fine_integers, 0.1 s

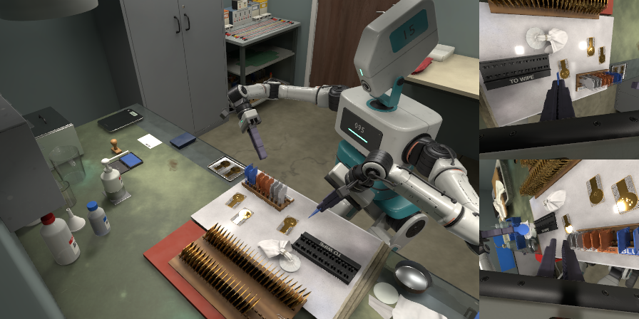R 462 -132 210, -6 75 -66, -8 -66 -74, 13. L 412 182 208, 18 -44 -88, 41 -78 47, 1. Base. Camera 914 750 942, -30 -74 -60, -92 40 -3
46182,-13221,21028,-22929,651,1107,1275,41177,18182,20827,25765,6199,1056,75,0,0,0

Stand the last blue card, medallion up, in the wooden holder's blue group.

46204,-11312,22278,-20334,2032,1766,1575,42523,13939,21738,23029,5888,172,0,0,4,-1
